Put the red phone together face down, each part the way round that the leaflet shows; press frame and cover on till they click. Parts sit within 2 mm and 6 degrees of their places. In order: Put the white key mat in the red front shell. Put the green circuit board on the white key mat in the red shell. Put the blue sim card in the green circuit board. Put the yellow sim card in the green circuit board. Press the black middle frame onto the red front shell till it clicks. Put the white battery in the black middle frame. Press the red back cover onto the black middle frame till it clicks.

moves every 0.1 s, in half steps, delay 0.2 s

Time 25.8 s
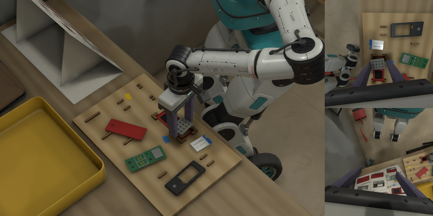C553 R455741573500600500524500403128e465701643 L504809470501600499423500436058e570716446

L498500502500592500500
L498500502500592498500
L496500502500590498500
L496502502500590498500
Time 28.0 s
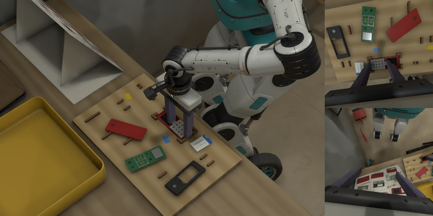C553 R455741573500600500524500403128e465701643 L504812471502600498435503576058e565713447

L500500500500500500515
L500500500500500500504
hold
hold
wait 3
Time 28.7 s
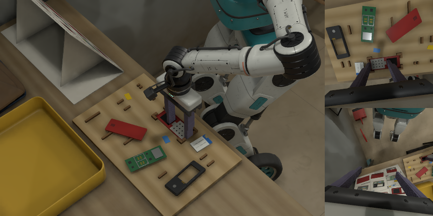C553 R455741573500600500524500403128e465701643 L504812471502600498435503576062e565713447

hold
L498480500
L494458494500502500488
L474450474500510500500e506494500
L454456451502516500500
L441474436502520500500
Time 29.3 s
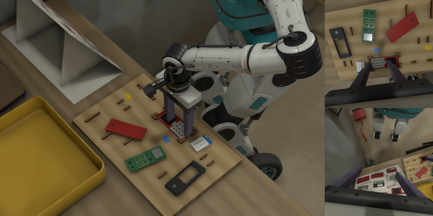C553 R455741573500600500524500403128e465701643 L502806470501600498436503577062e567712447

L435490429502524502500
L435500429502524502500
L439506434502520502500
L452514449500512502500
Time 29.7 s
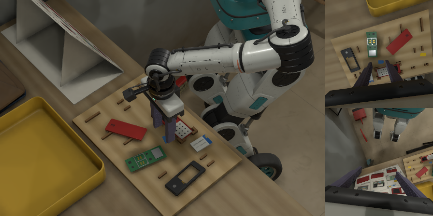C553 R454741573500600500524500403128e465701643 L489801456501600500449501586050e557708448

L469522466
L485520483498502502500
L496512494
L500504500
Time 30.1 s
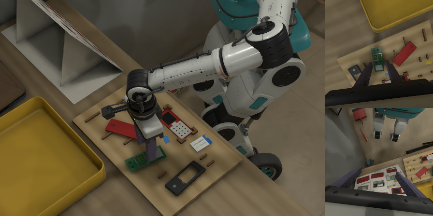C553 R454741573500600500524500403128e465701643 L480805446500600500456500590050e549708450

hold
hold
hold
hold
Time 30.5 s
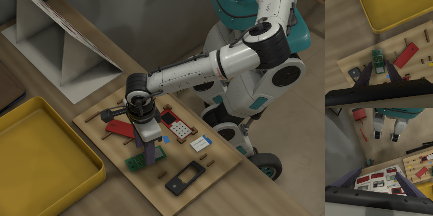C553 R455741573500600500524500403128e465701643 L480805446500600500456500590050e549708450

L500508500
L500516500
L500522498
L502524498
L502518500
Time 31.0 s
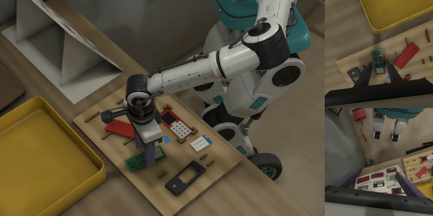C553 R455741573500600500524500403128e465701643 L480808446500600500456500590050e548709450

L500512500
hold
hold
hold
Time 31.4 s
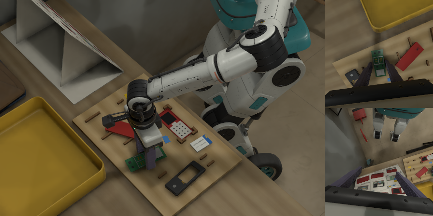C553 R455741573500600500524500403128e465701643 L480811445500600500456500590050e547710449

L500500500500498500489
hold
hold
hold
hold
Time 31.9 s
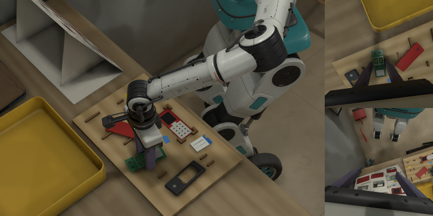C553 R455741573500600500524500403128e465701643 L480811445500600500455500589050e547710449

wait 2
L500498500500500500497
L500498500500500500497
L500500500500500500497
L500500500500500500497
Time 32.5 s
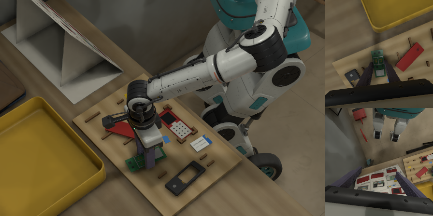C553 R455741573500600500524500403128e465701643 L480811445500600500455500589041e547710449

L500488502500500500497
L504466506500496500497
L514458521500474500497
L529464542500442500497
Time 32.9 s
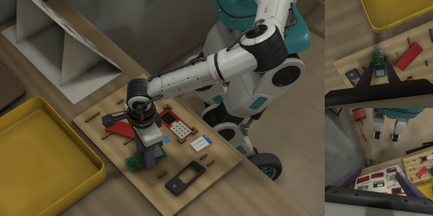C553 R454741573500600500524500403128e465701643 L480808446500600500454500589041e549709449

L536478554500420500497
L534490552502410498497
L531498546502406498497
L529500542500406498497
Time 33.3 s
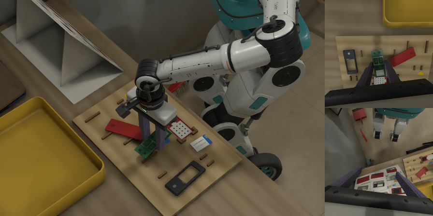C553 R455741573500600500524500403128e465701643 L487802456500600500415500552041e556706449

L529500542500406500497
L529500542500406500497
L529506546500408500497
L532512550500412500497
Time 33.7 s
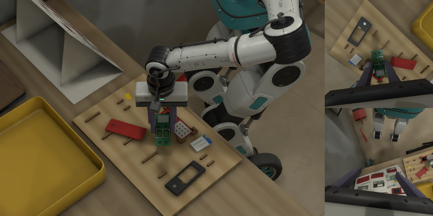C553 R455741573500600500524500403128e465701643 L494802466500600499401500484041e560704449

L529522544502430500500
L520536529502458500500
L511536515502480498500
L504524506500492498500
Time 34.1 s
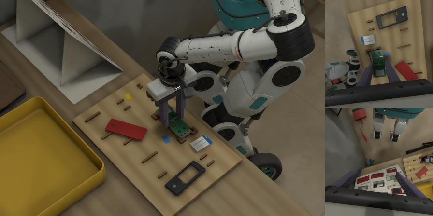C553 R455741573500600500524500403128e465701643 L499807474500600499422499438041e560703450

L500510500
hold
hold
L500500500
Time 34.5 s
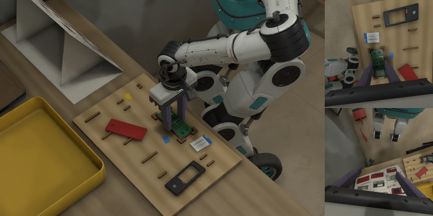C553 R455741573500600500524500403128e465701643 L500811475501600499424500435041e558703450

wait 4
L500502502
L500506502
hold
L498502500
hold
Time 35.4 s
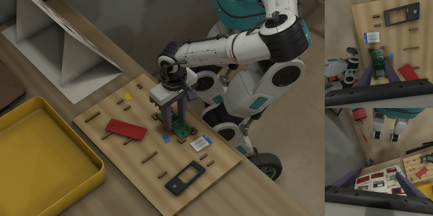C553 R454741573500600500524500403128e465701643 L500812475501600499424500435041e557703450

hold
L502500500500498500515
L502500500500498500504
hold
hold
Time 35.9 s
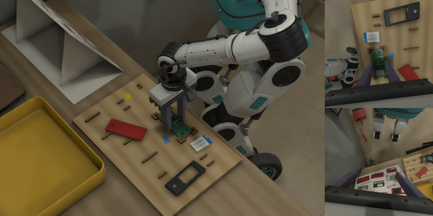C553 R455741573500600500524500403128e465701643 L500812475501600499424500435041e557703450

hold
hold
hold
hold
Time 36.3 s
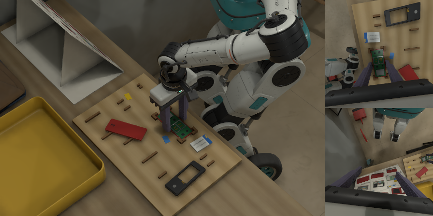C553 R455741573500600500524500403128e465701643 L500812475501600499424500435045e557703450

L498478498500504500500
L495456490500510500478
L483456465502528500500
L472472440502542500500
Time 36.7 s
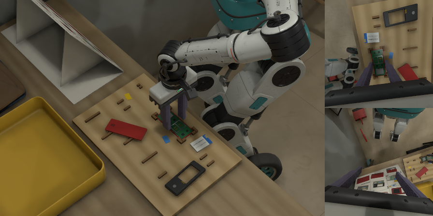C553 R454741573500600500524500403128e465701643 L499807475500600499422500437025e560703450

L472500442500536500500
L481520459500522500500
L491522481498510500500
L496514494
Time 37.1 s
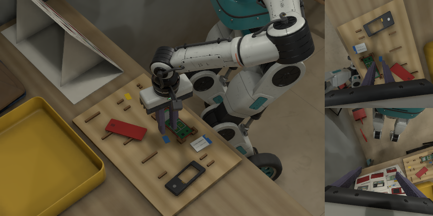C553 R454741573500600500524500403128e465701643 L494806463501600501409501458023e560705449

hold
L500502500
hold
hold
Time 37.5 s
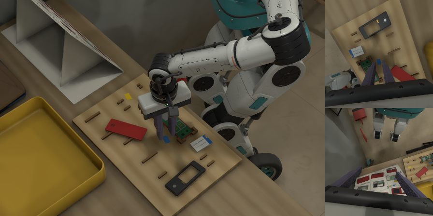C553 R455741573500600500524500403128e465701643 L494808463500600500409500459023e559705449

hold
L500508500
L500516500
L500522500
L502524500
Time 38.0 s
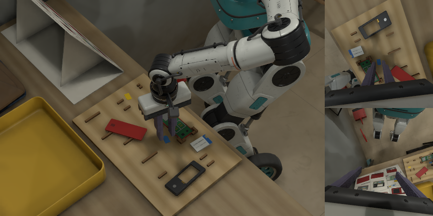C553 R455741573500600500524500403128e465701643 L494809463500600500409500459023e558705449

L500518500
L500510498
hold
hold
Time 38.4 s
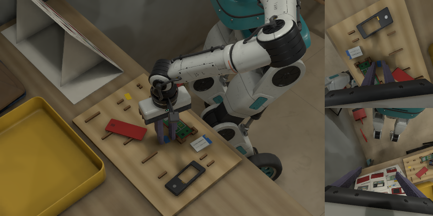C553 R455741573500600500524500403128e465701643 L494813463500600500409500459023e556706449

hold
L500502500500500500489
hold
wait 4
L500502500500500500496
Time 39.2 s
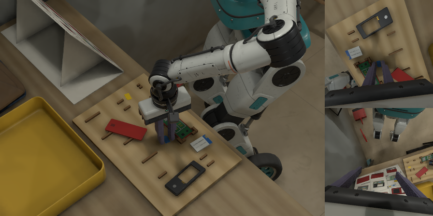C553 R455741573500600500524500403128e465701643 L494813463500600500409500459015e556706449

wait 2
L502484500
L504464504500496500500
L516452521500484500500
L531454538500472500500
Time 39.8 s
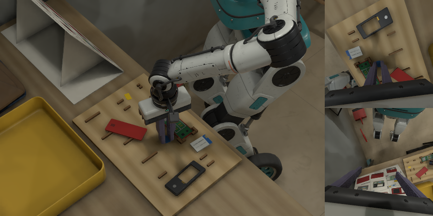C553 R454741573500600500524500403128e465701643 L494811463500600500409500459014e559706449

L542478547500466500500
L544508549500468498500
L531530534502478498500
L513538515502490498500
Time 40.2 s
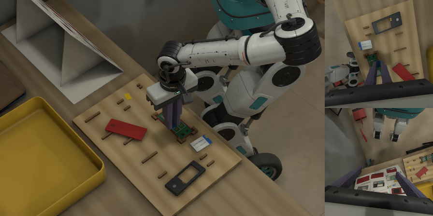C553 R455741573500600500524500403128e465701643 L501804471499600499419499441014e566705449

L504530506
L500514500
hold
hold
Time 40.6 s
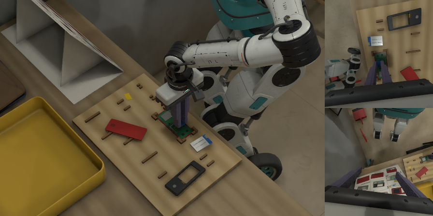C553 R454741573500600500524500403128e465701643 L504810474501600500424501435014e564706448

L500500500
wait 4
L500502500
L500504500
L500506500
hold
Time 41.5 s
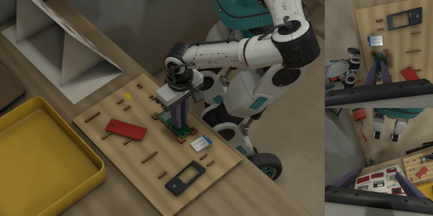C553 R455741573500600500524500403128e465701643 L504811474500600500424500435014e563706448

hold
hold
L500500500500500500515
L500500500500500500504
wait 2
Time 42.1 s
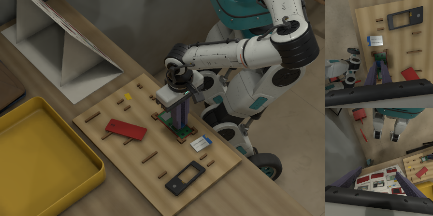C553 R455741573500600500524500403128e465701643 L504811474500600500424500435014e563706448

hold
hold
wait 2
L498480502500500500515
L492460507500506500500
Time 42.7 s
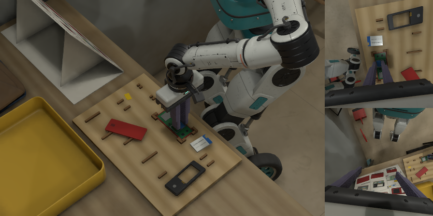C553 R455741573500600500524500403128e465701643 L504811474500600500424500435018e563706448

L469456520500530500500
L448466536500556500500
L443484542500572500500
L447496540500580500500
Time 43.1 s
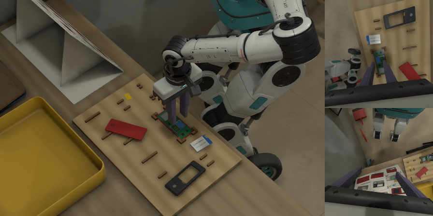C553 R455741573500600500524500403128e465701643 L499804477500600500415500448033e558701451

L450498534500582502500
L454500531502582502500
L456500531502584500500
L456500531500584500500
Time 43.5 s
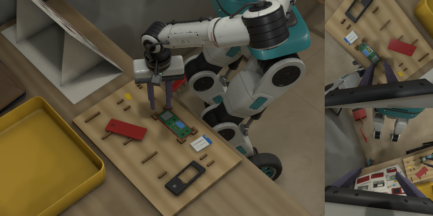C553 R455741573500600500524500403128e465701643 L488802486500600499400500506033e544698455

L452500534500584502500
L450500536502582502500
L447502538502576500500
L445506540500564502500
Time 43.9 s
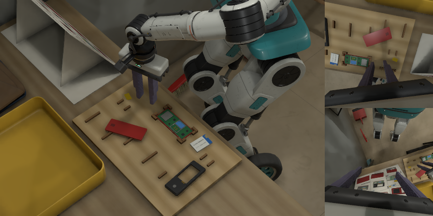C553 R455741573500600500524500403128e465701643 L478803493500600500423501564033e532699460

L452516534500542502500
L468524522500522502500
L485522511
L494512504
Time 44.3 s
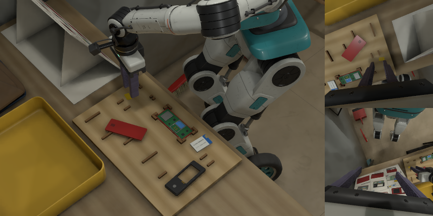C553 R454741573500600500524500403128e465701643 L467805501501600500455501589033e521702466

L498504500
hold
hold
hold
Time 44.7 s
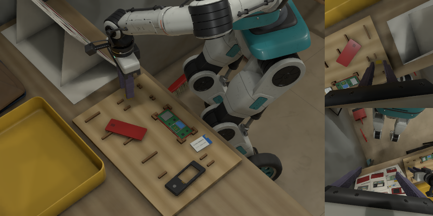C553 R455741573500600500524500403128e465701643 L466808502500600500457500590033e520702466

hold
L500508498
L500518498
L502524498
L500524500
L500516500
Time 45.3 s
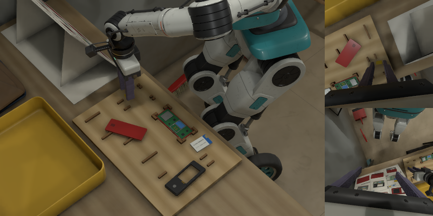C553 R455741573500600500524500403128e465701643 L466810501500600500457500590033e519704466

L500510500
hold
hold
hold
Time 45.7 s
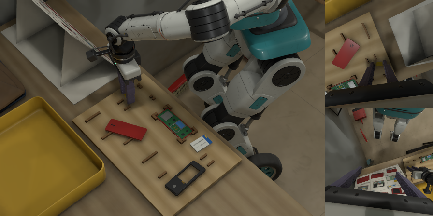C553 R455741573500600500524500403128e465701643 L466813501500600500457500590033e518705466

L500502500500500500489
hold
hold
hold
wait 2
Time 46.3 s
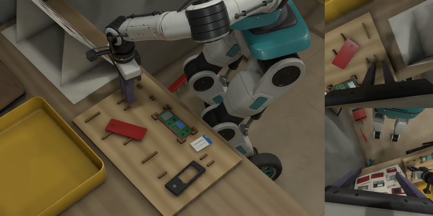C553 R455741573500600500524500403128e465701643 L466813501500600500457500590023e519705466

hold
hold
L502504500500500498511
hold
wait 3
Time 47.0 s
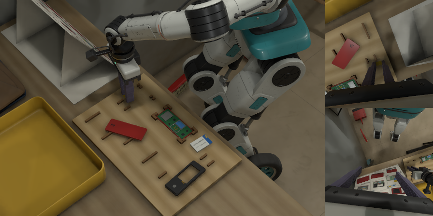C553 R455741573500600500524500403128e465701643 L466813501500600500457500590033e518705466

hold
L500500500
L500494500
L500484500
L500474500
L500476500
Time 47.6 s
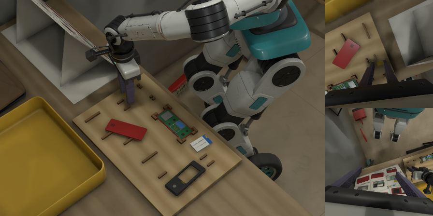C553 R454741573500600500524500403128e465701643 L466811501500600500457500590033e519704466

L500484500
hold
hold
L500500500
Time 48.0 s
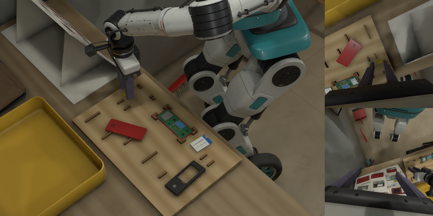C553 R455741573500600500524500403128e465701643 L466808501500600500457500590033e520703466

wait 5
L498480502500496500500
L496468504500488500500
L494488504500480502500
L494518504500476500500
L496524502500484500500
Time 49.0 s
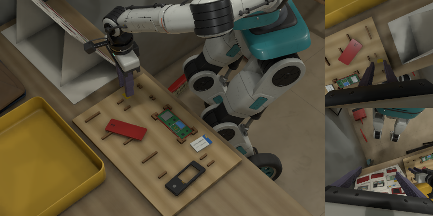C553 R455741573500600500524500403128e465701643 L465804502500600500451500587033e521701466

L498514502500494500500
L502506500
hold
hold
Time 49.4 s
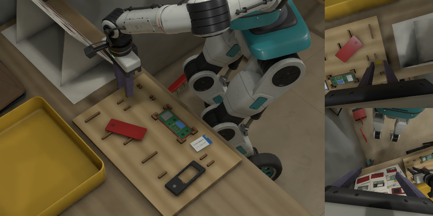C553 R455741573500600500524500403128e465701643 L464807502500600500443500582033e519702467

L500500500
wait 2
L500508500
L500516500
L500522500
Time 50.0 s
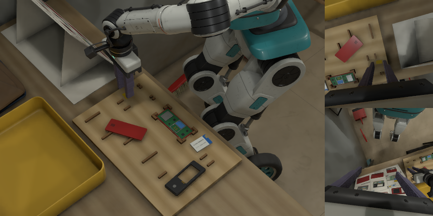C553 R455741573500600500524500403128e465701643 L465808502500600500443500582033e519702467

L500524500
L500518500
L498510500
L498504500
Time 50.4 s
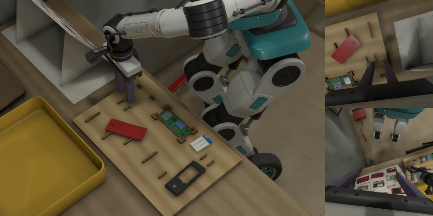C553 R455741573500600500524500403128e465701643 L465813502500600500443500582033e517704468

hold
hold
L498502500500500500489
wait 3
L500502500500500500496
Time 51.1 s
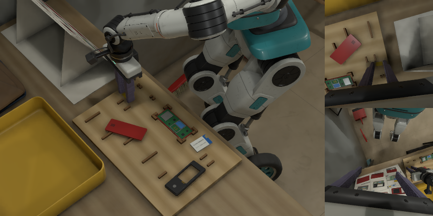C553 R455741573500600500524500403128e465701643 L464813502500600500443500582026e517705468

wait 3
L502480498500496500500
L508456493500486500500
L523450482500458500500
L538460469500430500500
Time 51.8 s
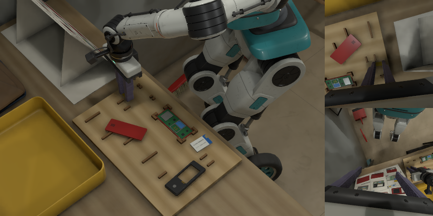C553 R454741573500600500524500403128e465701643 L465810502500600500441500581024e519702467

L542476465500414500500
L538490467500408498500
L534498471500408498500
L532500474500408498500
